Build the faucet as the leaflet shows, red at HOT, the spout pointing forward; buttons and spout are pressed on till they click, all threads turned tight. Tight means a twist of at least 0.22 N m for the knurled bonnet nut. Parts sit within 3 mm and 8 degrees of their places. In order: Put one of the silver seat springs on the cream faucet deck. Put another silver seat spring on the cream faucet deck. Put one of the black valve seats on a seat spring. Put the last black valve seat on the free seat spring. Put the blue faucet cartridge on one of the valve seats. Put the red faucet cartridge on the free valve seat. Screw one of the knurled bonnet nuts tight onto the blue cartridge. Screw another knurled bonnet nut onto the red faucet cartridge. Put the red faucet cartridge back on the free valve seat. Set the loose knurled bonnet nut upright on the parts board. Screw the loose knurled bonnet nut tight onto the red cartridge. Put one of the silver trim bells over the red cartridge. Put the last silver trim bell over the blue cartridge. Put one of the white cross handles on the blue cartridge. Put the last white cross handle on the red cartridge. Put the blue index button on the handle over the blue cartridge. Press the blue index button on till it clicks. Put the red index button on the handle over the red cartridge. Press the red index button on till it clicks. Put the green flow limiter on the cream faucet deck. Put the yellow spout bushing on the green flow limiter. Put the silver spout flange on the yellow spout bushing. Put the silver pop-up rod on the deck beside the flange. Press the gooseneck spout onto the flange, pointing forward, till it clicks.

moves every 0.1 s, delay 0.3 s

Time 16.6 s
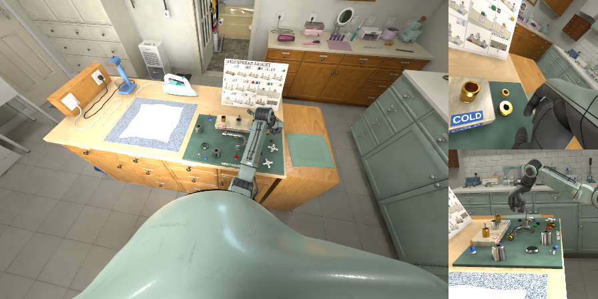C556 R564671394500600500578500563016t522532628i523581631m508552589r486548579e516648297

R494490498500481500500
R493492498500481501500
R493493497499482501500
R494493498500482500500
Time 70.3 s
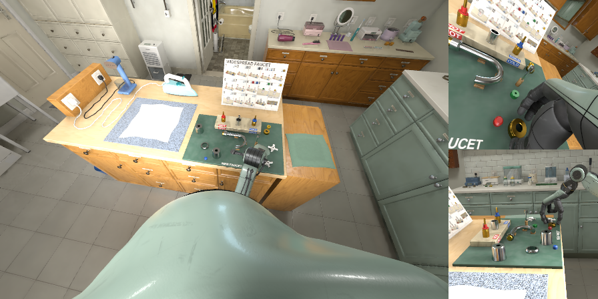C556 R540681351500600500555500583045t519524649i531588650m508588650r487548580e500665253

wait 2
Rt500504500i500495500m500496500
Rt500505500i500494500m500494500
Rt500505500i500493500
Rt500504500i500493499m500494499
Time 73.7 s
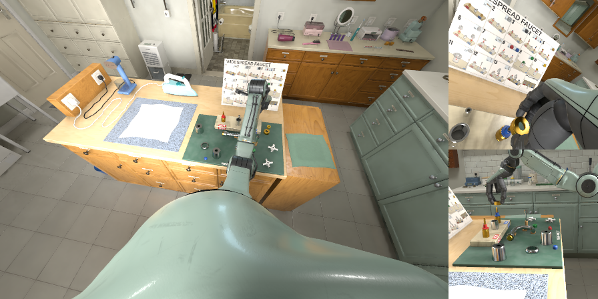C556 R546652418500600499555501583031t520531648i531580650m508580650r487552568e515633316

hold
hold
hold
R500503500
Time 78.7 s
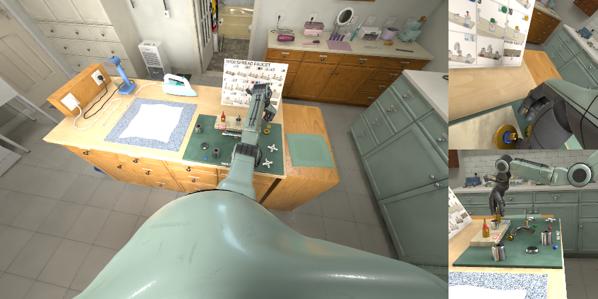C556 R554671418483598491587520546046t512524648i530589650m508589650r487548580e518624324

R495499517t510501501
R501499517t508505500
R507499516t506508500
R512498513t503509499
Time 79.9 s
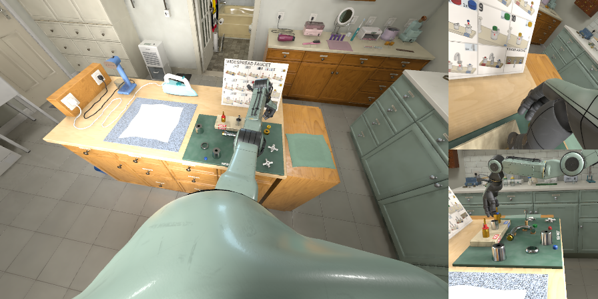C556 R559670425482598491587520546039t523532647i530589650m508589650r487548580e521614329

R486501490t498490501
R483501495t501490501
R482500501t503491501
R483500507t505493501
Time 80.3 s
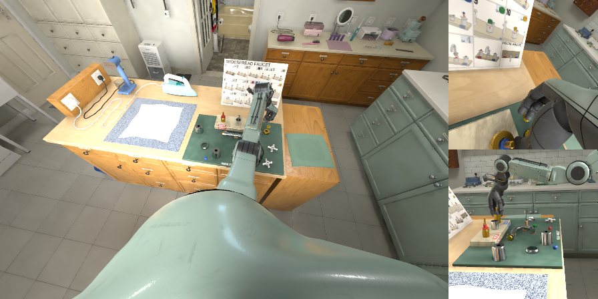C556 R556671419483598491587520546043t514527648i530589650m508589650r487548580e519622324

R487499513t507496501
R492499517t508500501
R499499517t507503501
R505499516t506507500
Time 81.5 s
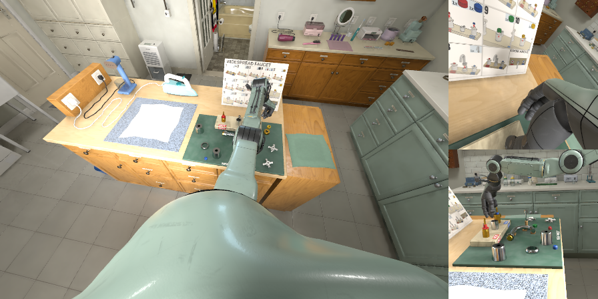C556 R558670427483598491587520546043t526528648i530589650m508589650r487548580e521610331

R492501483t494493501
R487501487t497492501
R483501493t500492501
R482501499t502493501
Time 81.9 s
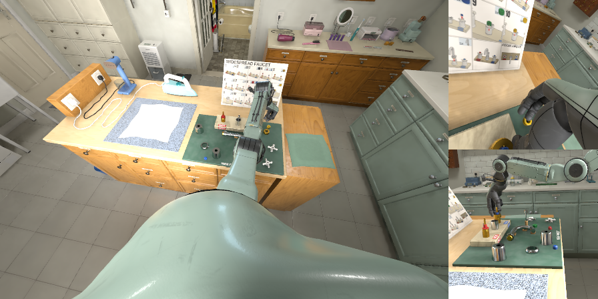C556 R558670420483598491587519546041t515529647i530589650m508589650r487548580e520620326

R482501505t505493501
R484500510t507496501
R491499508t509499501
R498499504t508502500
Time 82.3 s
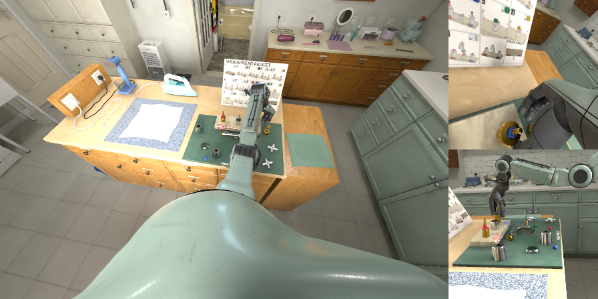C556 R552671419483598491586520546050t512520648i530589650m508589650r487548580e517624324

Rt505504500
Rt503505500
R500499501t502506500
R499500508t502507499
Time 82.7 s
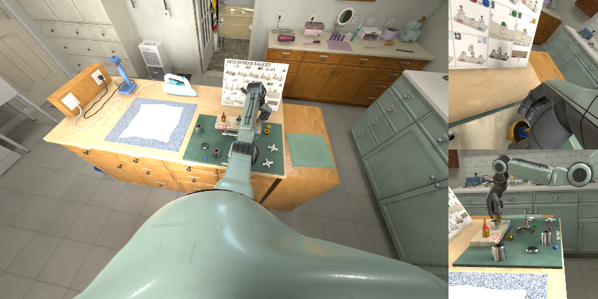C556 R550671421483598491586520546054t520517649i530589650m508589650r487548580e516622325

R499500515t501508499
R503499517t501509499
R509499515t500510499
R514499511
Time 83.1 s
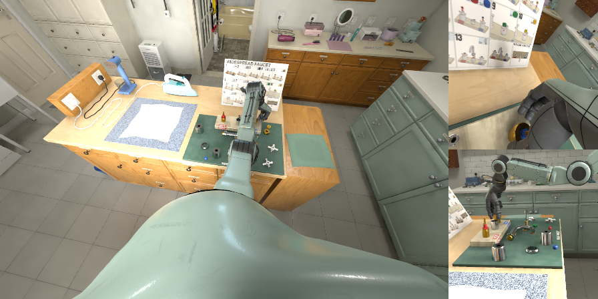C556 R549671424483598490586520546052t522518649i530589650m508589650r487548580e516619328

R517499506t498509499
R518499500t496506499
R517500494t495503500
R514501489t494500500
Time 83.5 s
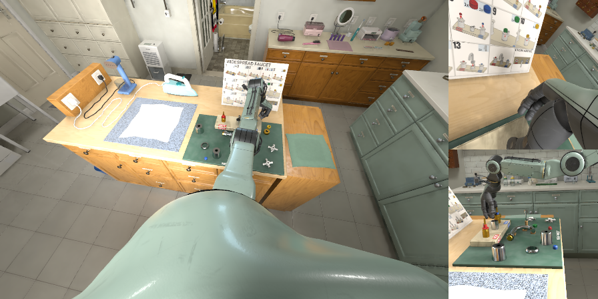C556 R553671429483598490587520546044t524526648i530589650m508589650r487548580e519609333

R510501485t493498500
R504501482t494495500
R499501483t496494501
R501501488t498492501
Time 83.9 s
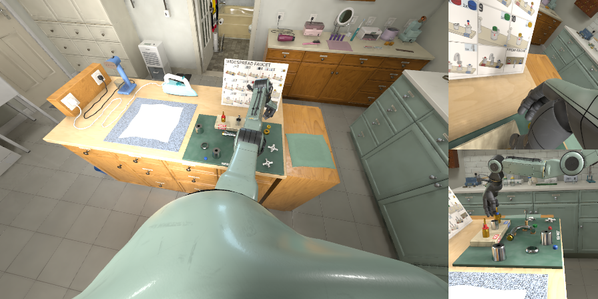C556 R559670425483598491587520546040t520530648i530589650m508589650r487548580e521613330

R503500492t500492501
R497500490t502496500
R487500486t503500500
R479500490t503502500
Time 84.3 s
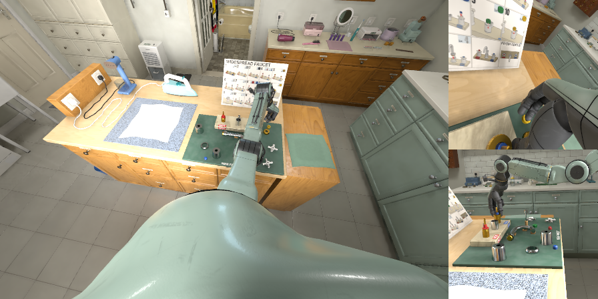C556 R560671419483598491587519546047t516523649i530589650m508589650r487548580e521620325

R475499498
R476498508502500495500
R479497513505500491500
R485497508506500489500
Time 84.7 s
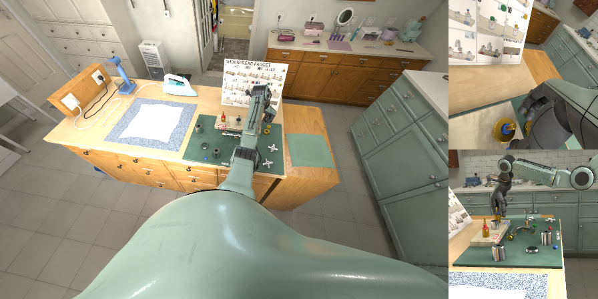C556 R552671416483598491587519546047t519523649i530589650m508589650r487548580e517627322

R492497501505498489500
R497498498504485494500
R499500499502471498500
R501501500500465500500
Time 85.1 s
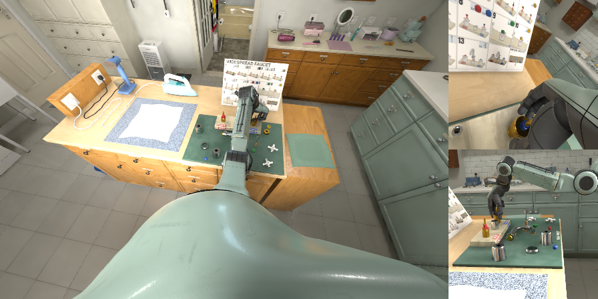C556 R546669419498600499588502548047t519523649i530589650m508589650r487548580e509632319

R502500500500464501500
R501500500500464501500
R500500500500465501500
R500500500501465501500
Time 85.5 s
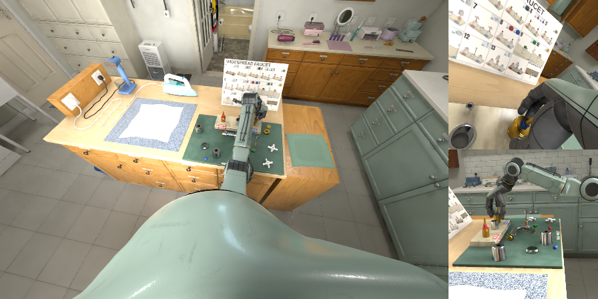C556 R546669419500600500555500584047t519523649i530589650m508589650r487548580e513638312

R501500500501465501500
R501500500500465501500
R501499500500465501500
R501499500500465501500
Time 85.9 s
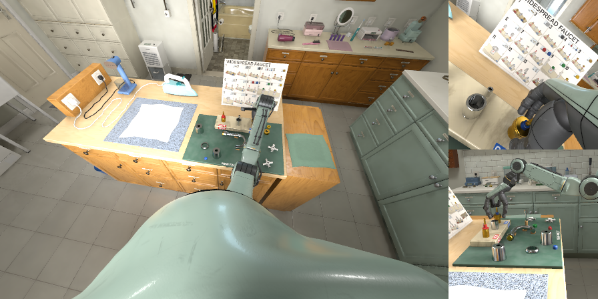C556 R546670419501600500505500600047t519523649i530589650m508589650r487548580e521636311

R500499500500468501500
R500499499500473501500
R500499499500476501500
R501499500500478501500
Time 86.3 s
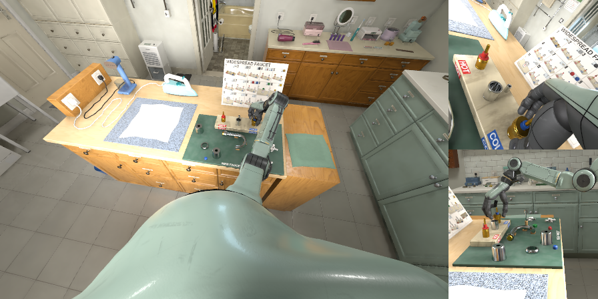C556 R546670419501600500455500589047t519523649i530589650m508589650r487548580e529627317

R501499500500479500500
R500499500500485500500
R499499500500492500500
R499500499500497500500
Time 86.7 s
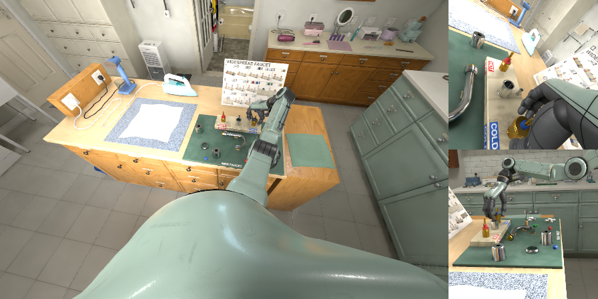C556 R546669419500600500427500568047t519523649i530589650m508589650r487548580e535613325

hold
R500500500
hold
Rt500501500i500498500m500499500
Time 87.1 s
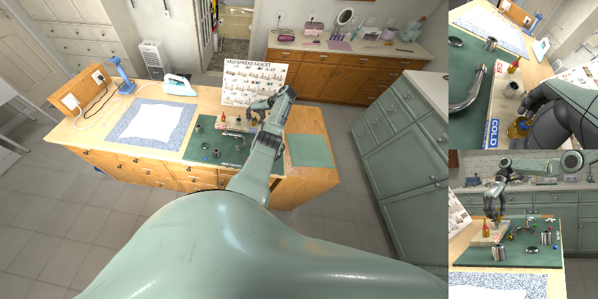C556 R546669419500600500422500562047t519523649i530589650m508589650r487548580e536609326

Rt500505500i500495500m500495500
Ri500495500
Rt500505500i500494500m500495500
Rt500504500i500494500m500495500
Rt500504500i500494500m500495500
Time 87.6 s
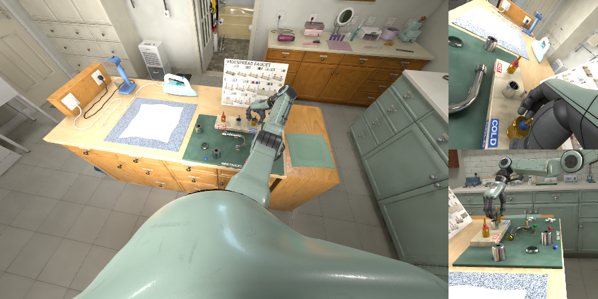C556 R546669419500600500422500562042t519526649i530586650m508586650r487548580e536609327

Rt500499500i500494500m500495500
Rt500503499i500498499m500498499
Rt501513497i499494498m500495498r500500498
Rt502524494i499491497m500491496r500500496
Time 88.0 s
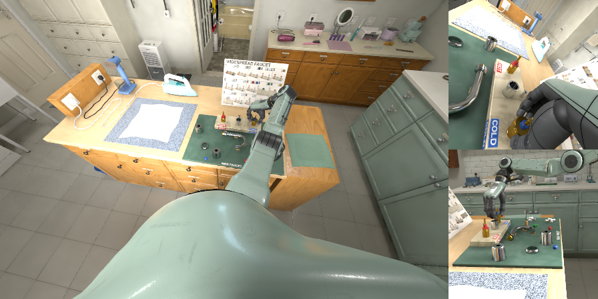C556 R546669419500600500422500562033t520529649i530580650m508581650r487548580e536609327

Rt502527493i499488497m500489496
R500500500500507500500r500500496
R500500500500516500500i498487497m499488496r500500497
R499500500500520500500r500500497
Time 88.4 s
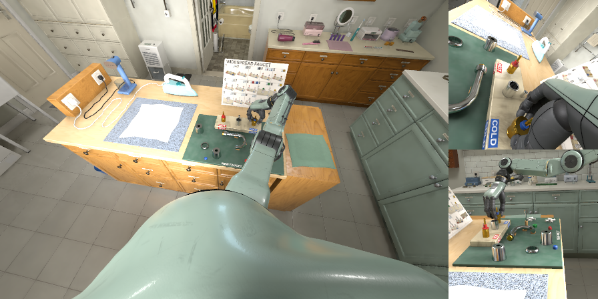C556 R546669419500600500422500562030t520530648i531579650m508580650r487548577e536609326

R499500500500521500500t503525493i498487496r500501497
R500500500500521500500
R500500500500526500500t504525493r500501497
R500500500500532500500
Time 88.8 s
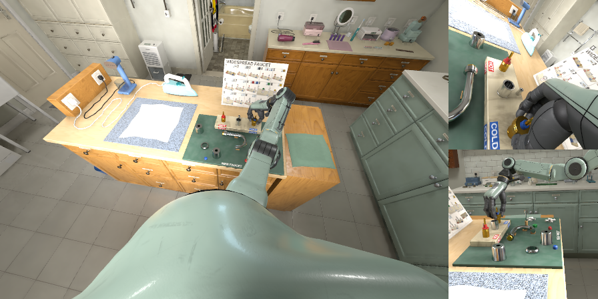C556 R546669419500600500439500579029t518531649i531578650m507579650r487548573e532622320

R500500500500535500500r500501497
R500500500500535499500
R500500500500535499500
R500500500500535500500r500502499
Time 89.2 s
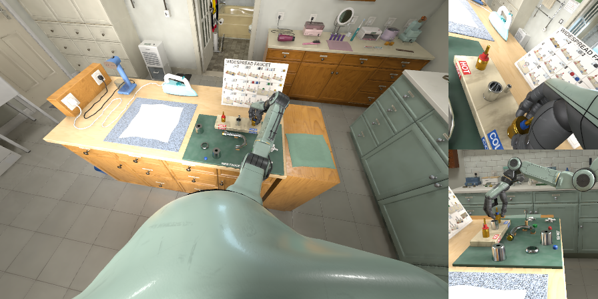C556 R546669419499600500477500597029t519531649i531578650m507579650r487550570e525633313

R499500500500535500500
R499500500499535499500
R500500500499535499500
R500500500500535499500t505525492
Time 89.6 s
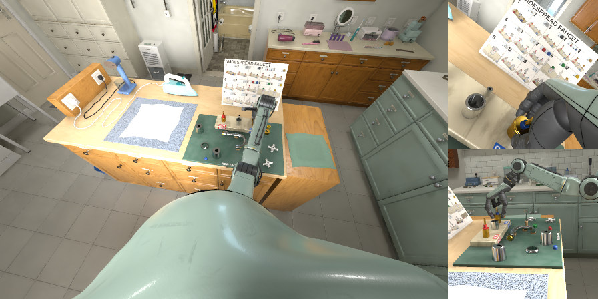C556 R546669419499600500531500595029t519531649i531578650m507579650r487551568e516638310

R500500500500536500500
R500500500499536500500
R500500500499536500500t507525493i497487496
R500499499499535500500
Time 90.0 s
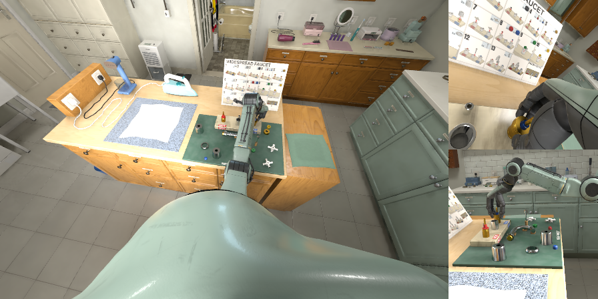C556 R546669419500600501575500566029t517531648i532578650m507580650r487552568e510635315

R500499499499529499500
R500499499499515499500t511525493
R500499498500505500500
hold
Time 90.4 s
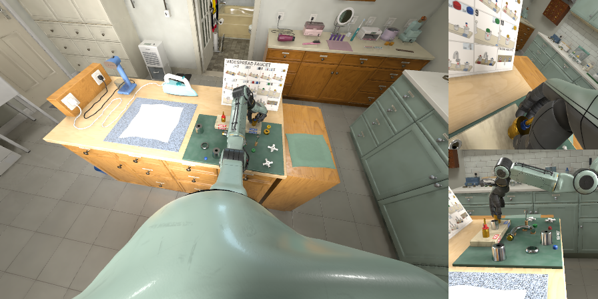C556 R546669419500600500598500520029t515531648i532578650m508580650r487552568e506624325

Rt514525493m500487495
Rt508514497i498493498m500492497
R500500498t501501500i500499500m500499500
R500501498t499500500i500501500m499500500
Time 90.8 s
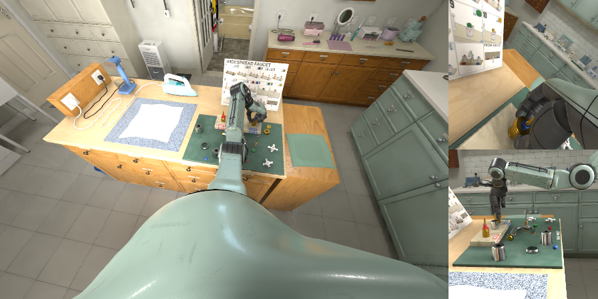C556 R546669419501600500599499512029t514531648i532578650m508581650r487552568e506623326

Rt500499500m499501500
Ri499501500
R500500499t501499500m500501500
R500495500t500496500i500503500m500504500
R499486500t503493500i499508499m501506499r500498505
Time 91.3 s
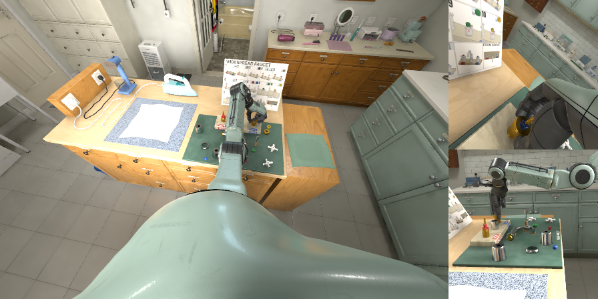C556 R546670419500600500599499512033t513529648i532580650m507582650r487552568e506623326

R500481500500498500500t504495500i499509499r500497508
R501485499500494500500t505498501i499505500r500497508
R502490499500489500500r500499506
R504493498500485500500t502501500i500499500r500499505
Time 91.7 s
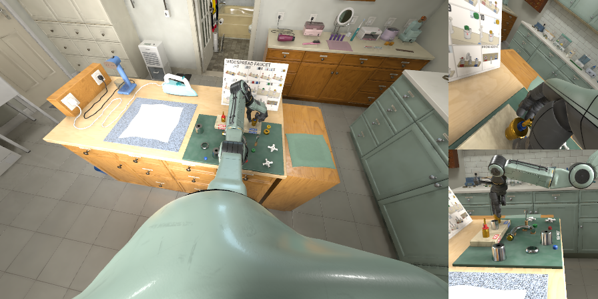C556 R546665419500600500599500513045t516524648i531587649m508587650r487550572e506623327

R506495497500483500500t501501500i500499500
R507498496500482500500
R508499496500482500500
R508501496500482501500
